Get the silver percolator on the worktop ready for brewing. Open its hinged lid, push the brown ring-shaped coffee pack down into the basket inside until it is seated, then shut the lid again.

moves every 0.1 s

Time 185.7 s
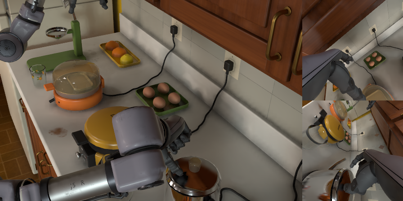C532 R514635406549587507498493600033t516513624i523578626m505544574r489540566l473538559e422621364 L445603558500600500411500454096t515512623i526395624m505394625r484394622l460398603e389619518

R500502500
R500502500t499501500
R500502500
R500502499
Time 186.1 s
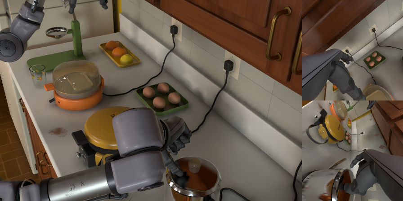C532 R514636406549587507498493600032t515514624i523578626m505544574r489540566l473538559e422621364 L445603558500600500411500454096t515512623i526395624m505394625r484394622l460398603e389619518

hold
R499502500t500500501
R500502500
R500502500
R500503500
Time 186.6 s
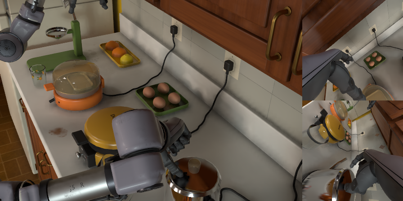C532 R514637405549587507498493600031t515515625i523578626m505544574r489540566l473538559e422622363 L445603558500600500411500454096t515512623i526395624m505394625r484394622l460398603e389619518

hold
hold
R500503500
hold
Rt502499500
hold
R500503500
hold
Rt503499500
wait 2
R500503500
R500501500t503496500i500503500
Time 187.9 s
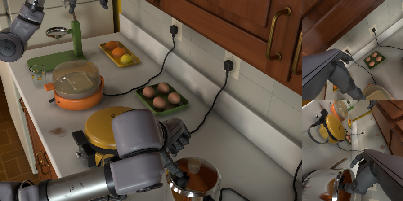C532 R513637405550587507498493600031t514515624i523578626m505544574r489540566l473538559e421622363 L445603558500600500411500454096t515512623i526395624m505394625r484394622l460398603e389619518

R499497500t504491500i501506500
R498488500t504487500i501509500
R498476500501499500500t501487500i501510500
R495467499t498490500i501511500
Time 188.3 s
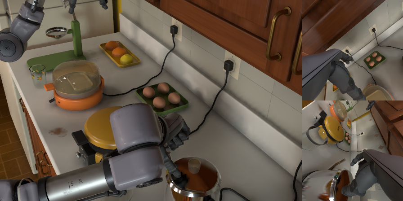C532 R513632405549587508498492600047t518503624i524587626m505544574r489540566l473538559e422620363 L445603558500600500411500454096t515512623i526395624m505394625r484394622l460398603e389619518

R490461498t497491500i501511500
R484459497t498491500i501511500
R480461497t499491499i501510499
R479465497
